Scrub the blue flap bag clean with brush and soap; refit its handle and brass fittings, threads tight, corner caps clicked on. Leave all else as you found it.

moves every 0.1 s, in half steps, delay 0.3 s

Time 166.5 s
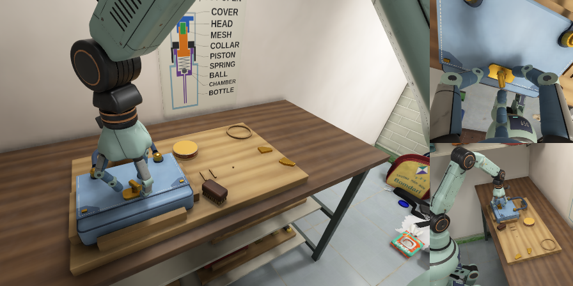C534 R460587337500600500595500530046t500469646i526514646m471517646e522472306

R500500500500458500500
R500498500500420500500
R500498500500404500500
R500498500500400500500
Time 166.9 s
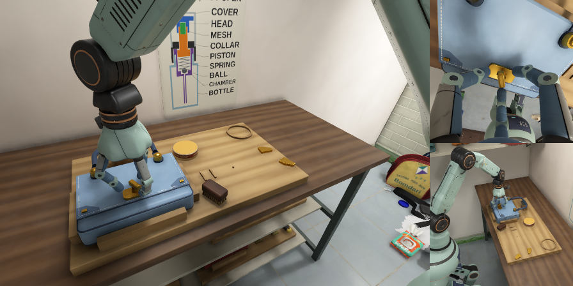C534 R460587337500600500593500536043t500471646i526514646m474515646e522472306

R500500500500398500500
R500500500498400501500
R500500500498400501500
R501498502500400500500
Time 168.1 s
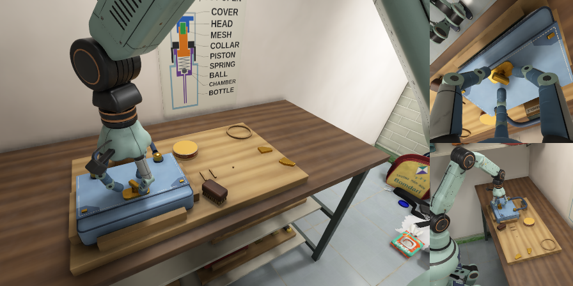C534 R460586337500600500418500557040t500473646i525514646m476515646e522472306

Rt500499500m503498500
Rt500499500i497498501m503498501
Ri497498501m503498501
Ri496498500m504498500
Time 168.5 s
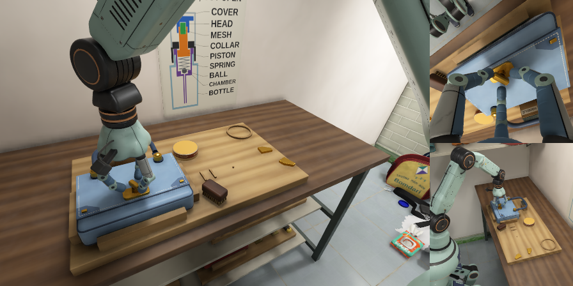C534 R460586337500600500416500554032t500477647i521512646m479512646e522472306

Ri495497500m505497500
Ri495497500m505497500
Ri495497500m505497500
Ri495497500m505497500
Ri495497500m505497500
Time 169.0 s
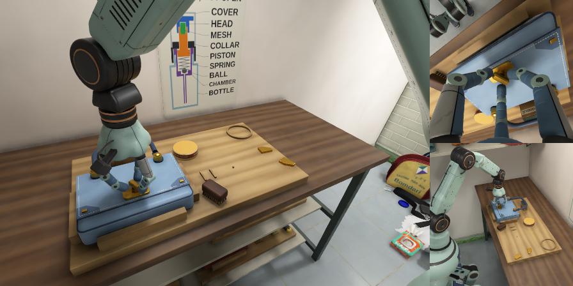C534 R460586337500600500416500554026t500475647i517510647m483510647e522472306

Rt500501499i499499499m502499499
Rt500507498i492495495m509495495
Rt500514495i484491490m516491490
Rt500517493i479489486m521488486
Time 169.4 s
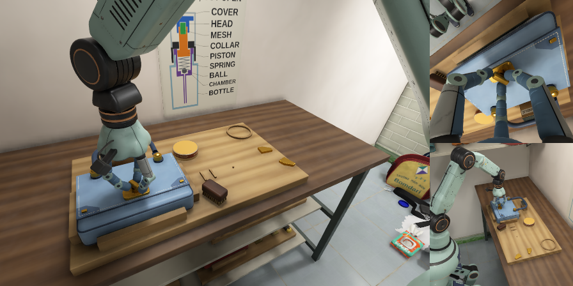C534 R460586337500600500416500554020t500475647i512507648m487507648e522472306

R500500500500508500500t500511496i486493492m515492491
R500500500500548500500
R500502500500592500500i486493492
R500504500500614500500t500511495i483494490
R498504501500616500500t500513494i479495489m513490491
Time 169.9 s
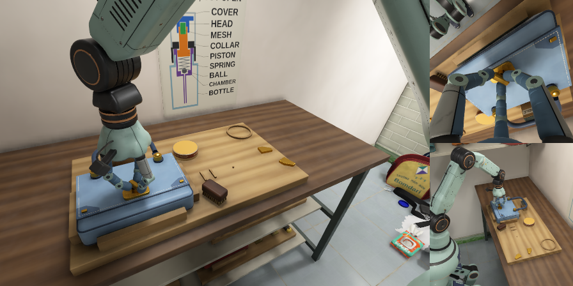C534 R460586337500600500420500560016t500478646i511505646m489506646e522472306

R498504501502618499500t500514493i478494487m515489489
R500504500502618499500t500515493i478493487m518489488
R500504500500616500500m519490488
R501502502500606500500
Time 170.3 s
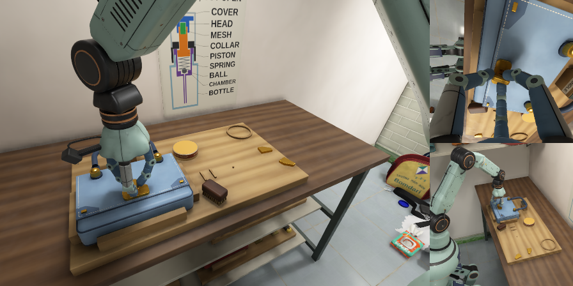C534 R460587337500600500490500599015t500478646i512504646m489506646e522472306

R501500502500568500500
R500498500500530500500
R500498500500530500500
R498498501500548500500
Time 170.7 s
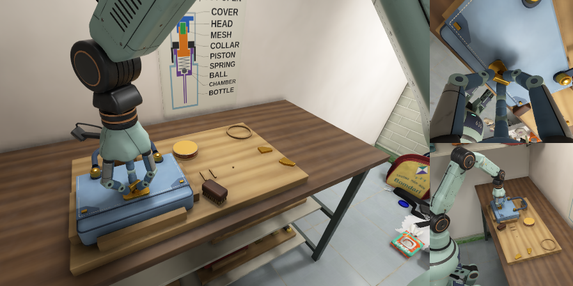C534 R460587337500600500564500576015t500479646i511505646m489506646e522472306

R498498501500558500500i478494488
R500498503502558499500i477496488m516487489
R501498502502536499500i475496487
R502498499500512500500t500510495i479499489m515486489
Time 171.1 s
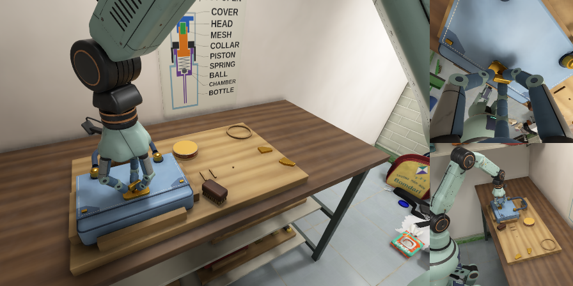C534 R460587337500600500583500555015t500479646i513503646m491508646e522472306

Rt500504498i482503491m514488490
Rt500503499i482505492m514489491
Rt500502499i489500495m510492494
Rt500501500i496501499m504497499
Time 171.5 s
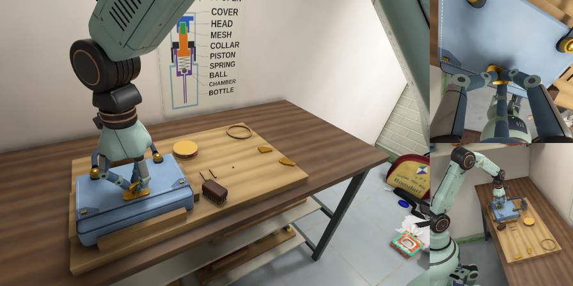C534 R460587337500600500593500536011t500484643i510501645m488508647e522472306

Rt500499500i501500500m499500500
Rt500497500i502502500m498501500
Rt500495500i504503500m496502500
Rt500488501i513512500m488506499
R500500500t500486502i515514500
Rt500492502i512512501m493503500
Rt500501501i504505501
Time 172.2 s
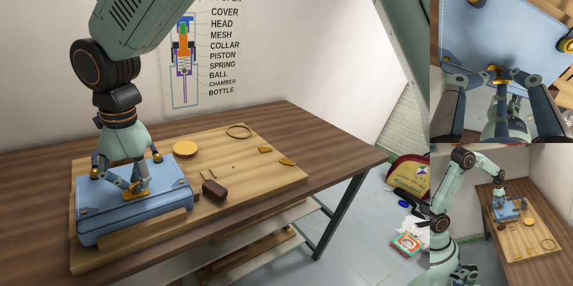C534 R460586337500600500593500536017t500481644i513501645m486510647e522472306

Ri499501501
hold
Ri498499500
hold
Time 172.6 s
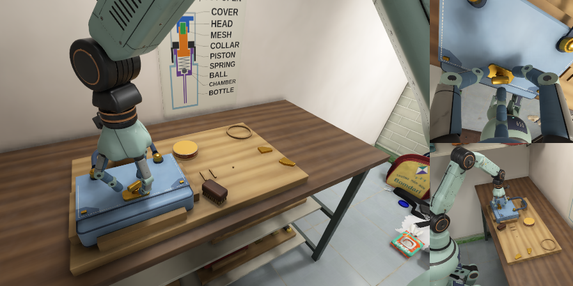C534 R460586337500600500593500536042t500470646i526514646m476514647e522472306

Rt500497501i501501500m498501500
R500492500i502501500
R504480502t500498500i501501500
R515462511500502500500
R530450524500504500500
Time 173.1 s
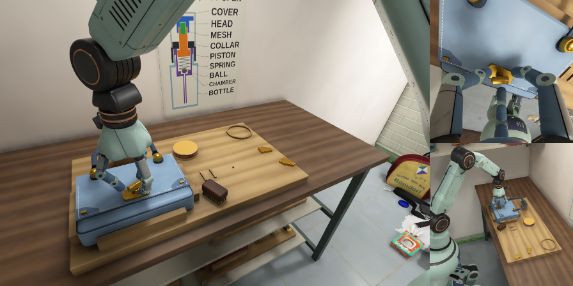C534 R460586337500600500593500536040t500472647i524514647m476514647e522472306

R547448539500504500500
R563458549500506500500
R573480557500508500500
R578502560499508498500
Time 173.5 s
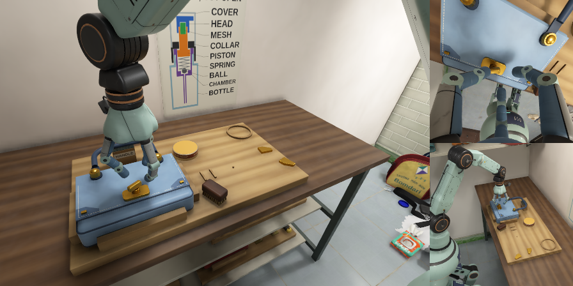C534 R465577341500600500594500534042t500471646i525515647m475515647e527468305

R579516564499508498500
R582522565502506499500
R582522562502506499500
R581522563502508499500
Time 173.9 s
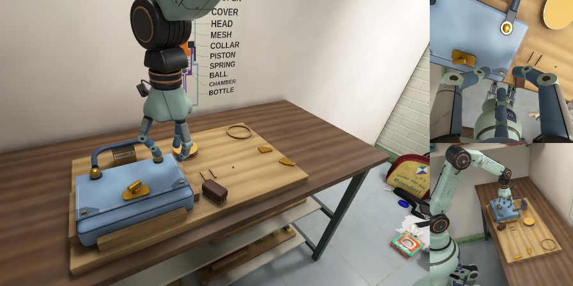C534 R481574353500600499596500529042t500471646i525515647m475515647e536465306

R582524565502508499500
R582524565500508500500
R581522563500508500500
R583522564502508499500
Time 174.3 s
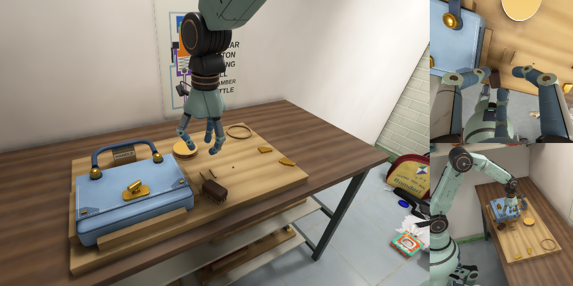C534 R499579367500600500597500524042t500471646i525515647m475515647e540465311

R581522563502508499500
R582524565502508499500
R582524565502508499500
R581522563502508499500
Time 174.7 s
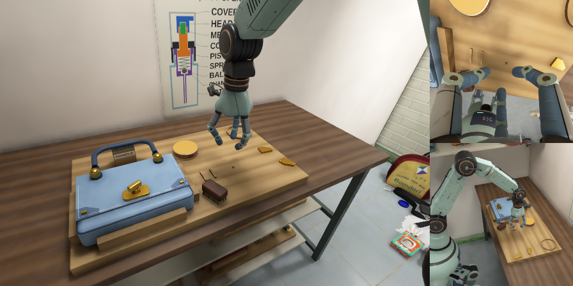C534 R517584381500600500598501518042t500471646i525515647m475515647e544468318

R578522560502506499500
R573522557502506499500
R553516542500506500500
R534510526
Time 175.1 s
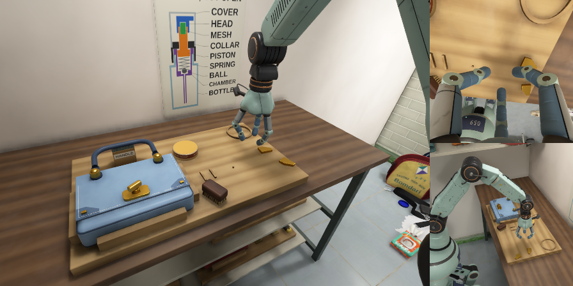C534 R535589395500600500599500512042t500471646i525515647m475515647e549473327

R517504512
hold
R498500501502500499500
R498500501
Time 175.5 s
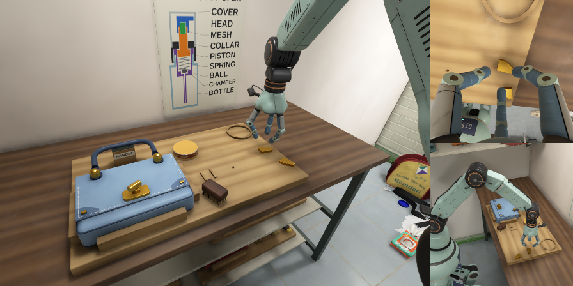C534 R545592403500600499600501509042t500471646i525515647m475515647e553478334

R500502500
R500510500
R500522500
R501538502
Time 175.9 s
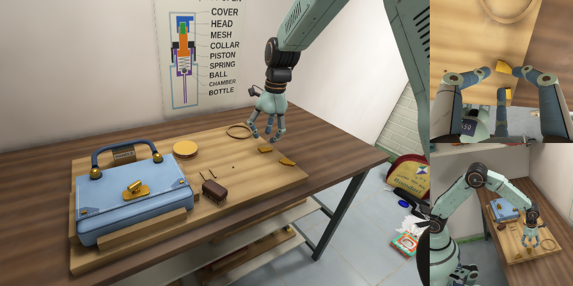C534 R545592403500600500600500509042t500471646i525515647m475515647e554478335

R503548500
R503546500
R500534500
R500520500
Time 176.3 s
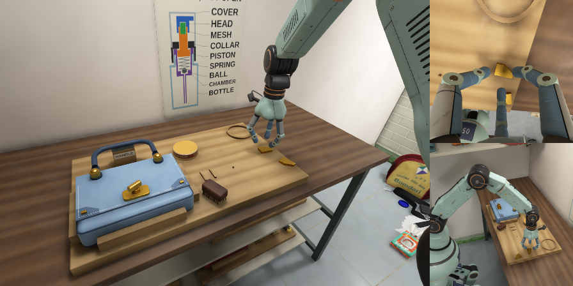C534 R545599404500600500600500509042t500471646i525515647m475515647e553480337

R500512500
hold
hold
R499500498
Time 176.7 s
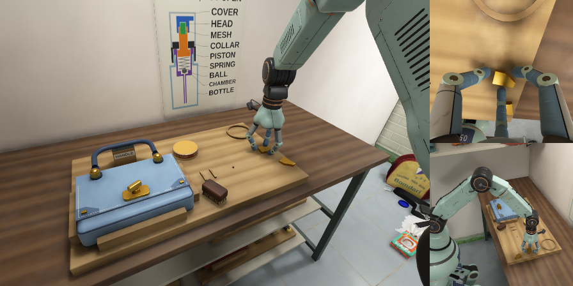C534 R546605404500600500600500509042t500471646i525515647m475515647e553484340

Rt500504500i496497500m505497500
hold
Rt500504500
Rt500504500i496498500m505497500
Rt500504500i496498500m505497500
Rt500504500i496498500
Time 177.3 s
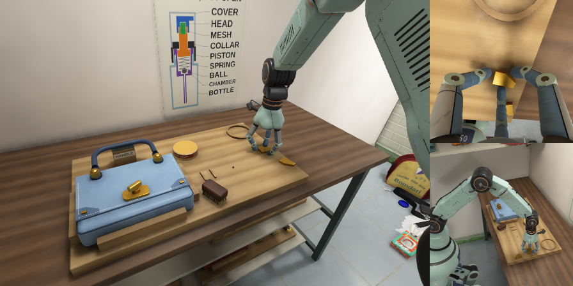C534 R546605404500600500600500509037t500474646i523513647m477513647e553484340

Rt500504500i496498500m505497500
Rt500504500i499500500m501499499
Rt500502499i496498498m505497498
Rt500505497i492495495m509495495
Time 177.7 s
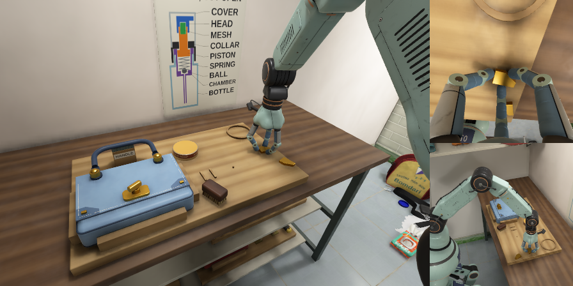C534 R546605404500600500600500509027t500478646i519511647m481511647e553484340

R500500500t500506497i490493495m511494495
Rt500505498i492495497m509495496
Ri493496497m508496497
Ri492497497
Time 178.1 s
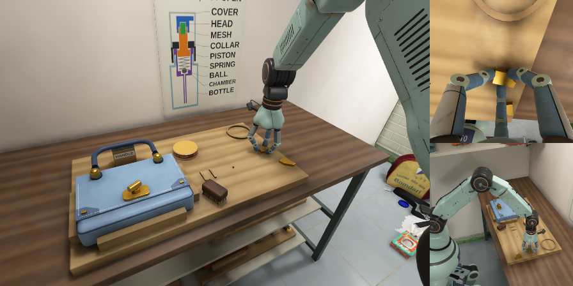C534 R546605404500600500600500509025t500479646i518510646m482510647e553484340

hold
hold
R497492497
R492482494
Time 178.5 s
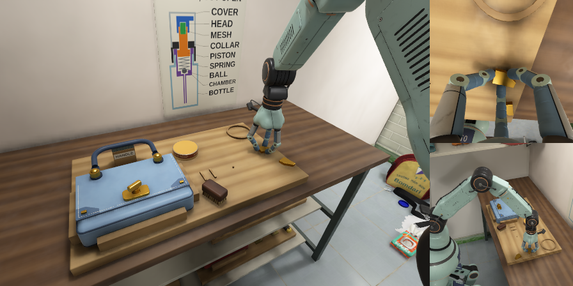C534 R546605404500600500600500509025t500479646i518510646m483510647e553484340

R473474480500498500500
R452466464
R434464451500498500500
R422468443500498500500
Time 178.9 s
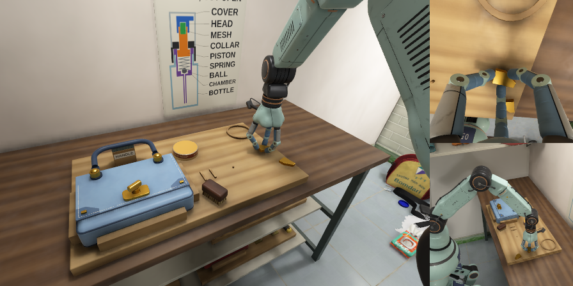C534 R544603402500600500600500509025t500479646i518510646m482510647e553483339

R416470439500496500500
R417468436
R417468436498498501500i492495496m509497496
R418470438498498501500t500506498i491495496m510496496
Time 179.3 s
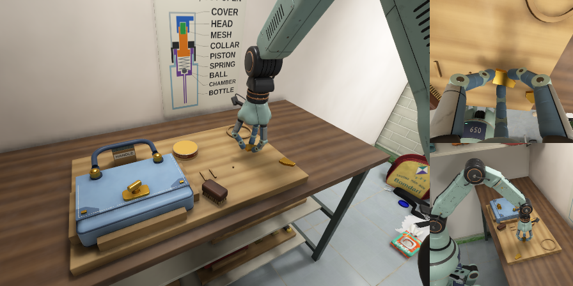C534 R529595391500600501599500511025t500479646i518510646m482510647e548476330

R416470439498496501500t500507497i490494495m511495495
R417468436i489494495m512495495
R418468438497498500500
R418470438498498501500t500507497m511495495
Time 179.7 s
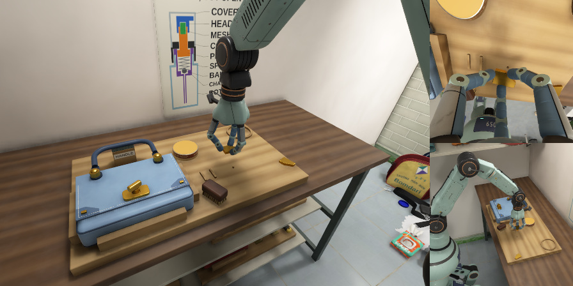C534 R511589378500600501599500513024t500480646i518510646m483510646e542470321

R415470438500496500500
R417470436
R418470438498498501500
R418472441498496501500
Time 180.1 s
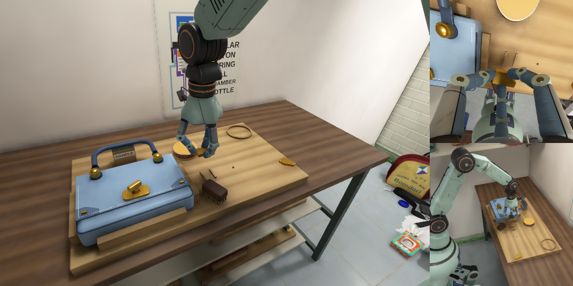C534 R493582364500600500599500515024t500480646i518510646m483510646e538467313

R418482438
R417494436498498501500
R418508438498498501500
R417518436498496501500i488495495
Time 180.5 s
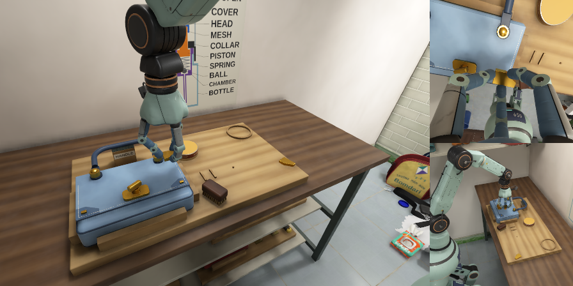C534 R475576350501600501598499518024t500480646i518510646m483510646e533466307

R415524438
R416526439500498500500
R423528441500498500500
R434526448500498503500
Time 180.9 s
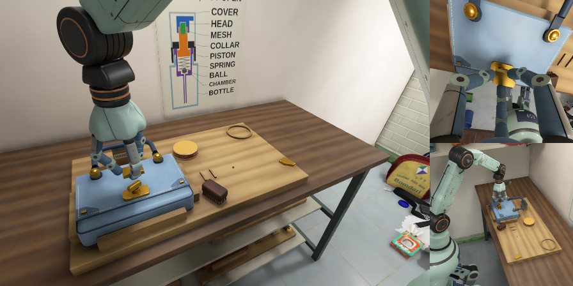C534 R456578337501600500598499520024t500480646i518510646m483510646e524470305

R452522464500498503500
R473516480
R490508490
hold
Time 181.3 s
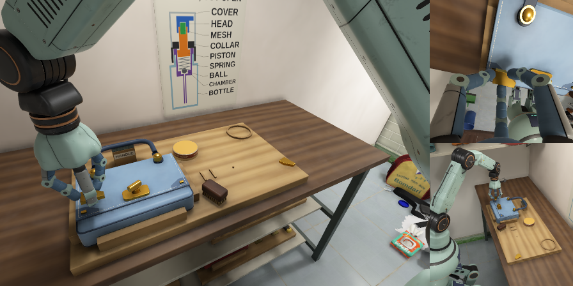C534 R440584325500600500598500521024t500480646i518510646m483510646e512477302

hold
hold
R501504502
R501510502501498502500
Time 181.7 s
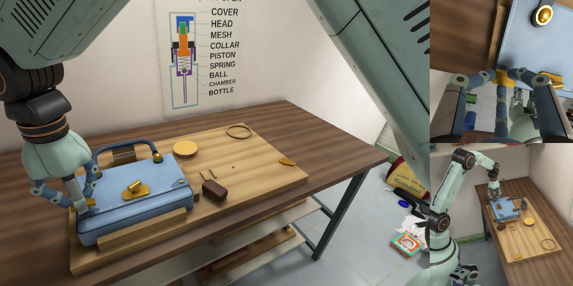C534 R438585323500600500598500522024t500480646i518510646m483510646e509479301

R500516500503498503500
R502518499503498503500
R502516499
R500514500
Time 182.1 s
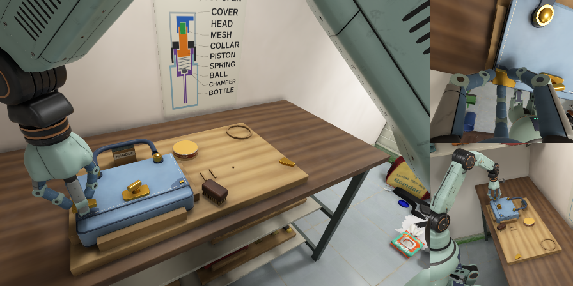C534 R438587323499600501597501522024t500480646i518510646m483510646e509479301

R500510500
R500506500
hold
R500502500
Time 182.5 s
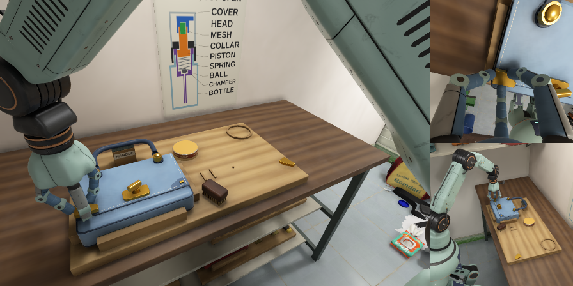C534 R438590323498600501597501523024t500480646i518510646m483510646e509479302

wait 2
Rt500504499i494498498m506498498
Rt500500501i499500500m501500500
Rt500498500i502501500m498501500
Rt500496500i503502500m497502500
Rt500497499
Rm498501500
Ri502501500m498501500
Rm498501500
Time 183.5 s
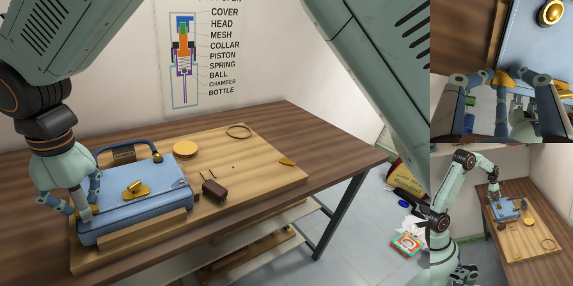C534 R438590323498600501597501523030t500477646i520511647m481511647e508480302

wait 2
R500492500
R500484500499500498500
R501482502497500497500
R501484502497500497500t500499501
hold
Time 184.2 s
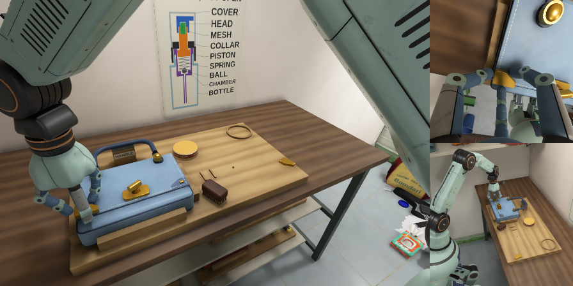C534 R438590323498600502597501523034t500476646i522512646m478513647e509480302

hold
hold
Rt500505500i496498500m505497500
hold
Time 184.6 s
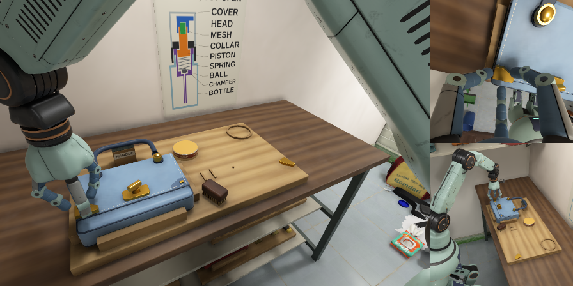C534 R439587323500600500597500523034t500475646i522512646m478513647e509479301

Rt500505500i496498500
Rt500505500i496498500m505497500
Rt500505500i496498500m505497500
Rt500505500i496498500m505497500
Rt500505500i496498500m505497500
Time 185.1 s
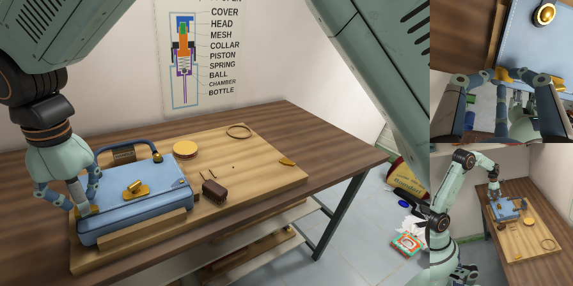C534 R439587323500600500597500523026t500479647i519511647m482510647e509479302

Rt500505500i496498500m505497500
Rt500505500i496497500m505497500
Rt500505500i496497500m505497500
Rt500505500i496497500m505497500
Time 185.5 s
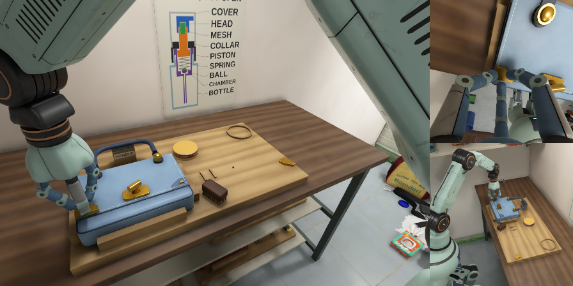C534 R439587323500600500597500523015t500485647i515509647m487507647e509479302

Rt500505500i495498500m505497500
Rt500505500i495498500m504498499
Ri495497500
R500502500t500503498i497498498m505497497
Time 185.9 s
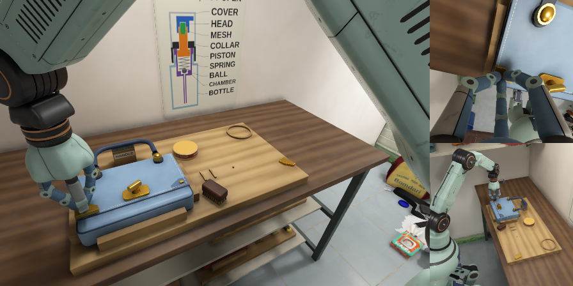C534 R439587323500600500597500523003t500491647i510506647m493504647e509479302

R500508500t500505497i495497497m507495496
R500512500m506495496
R500514500t500506497i494497497m507495496
R498518501
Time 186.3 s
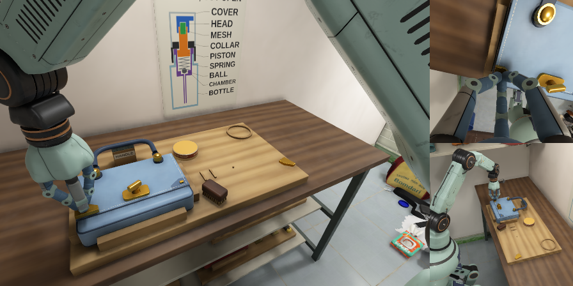C534 R439587323500600500597500523000t500493648i508504648m494505648e509479302

R500522500t500511495i487493493m513491492
R500528500t500517491i480489487m520487486
R500534500t500519489i479488484m522486483
R500534503i479488485m522486484
